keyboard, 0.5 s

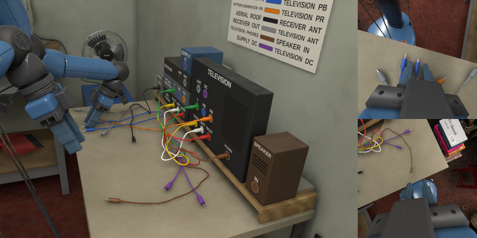R -207 329 554, 42 91 5, 12 0 -99, 27. L -313 509 1011, -48 84 -25, -46 0 89, 27. Base. Camera 1308, 2 43 90, 100 -5 0

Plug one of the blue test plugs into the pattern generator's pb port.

L> x27
